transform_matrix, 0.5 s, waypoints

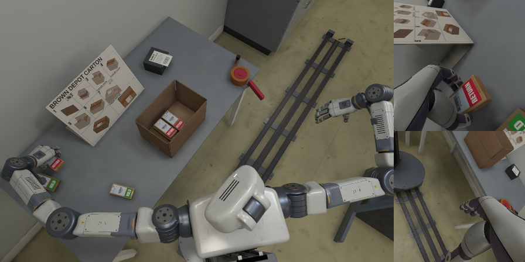R 380 -546 234, -4 -17 -98, 23 96 -17, 96, tips 15 -12 123, 21 106 124, 4 107 125, -12 107 122, -28 104 102. L 458 734 76, 13 21 -97, -74 67 5, 51, tips 15 -11 124, 24 -78 125, 6 -78 125, -10 -42 56, -22 -42 51. Base. Camera 8 160 1227, 39 -10 -92, -17 -98 3
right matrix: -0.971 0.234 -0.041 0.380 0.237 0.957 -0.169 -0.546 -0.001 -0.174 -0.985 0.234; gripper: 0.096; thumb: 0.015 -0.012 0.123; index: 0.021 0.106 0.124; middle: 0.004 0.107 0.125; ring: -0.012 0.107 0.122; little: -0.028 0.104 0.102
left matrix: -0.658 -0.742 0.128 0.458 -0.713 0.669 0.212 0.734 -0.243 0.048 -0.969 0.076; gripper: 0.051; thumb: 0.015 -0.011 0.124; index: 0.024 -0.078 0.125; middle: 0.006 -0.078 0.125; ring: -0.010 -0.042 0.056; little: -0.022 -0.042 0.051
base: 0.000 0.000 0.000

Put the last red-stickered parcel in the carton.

right thumb: 0.015 -0.013 0.123; index: 0.021 0.106 0.125; little: -0.029 0.104 0.103
left matrix: -0.681 -0.727 0.085 0.398 -0.708 0.684 0.179 0.603 -0.188 0.062 -0.980 0.176; gripper: 0.037; thumb: 0.016 -0.026 0.123; index: 0.023 -0.070 0.124; middle: 0.006 -0.069 0.123; ring: -0.011 -0.043 0.056; little: -0.021 -0.042 0.051
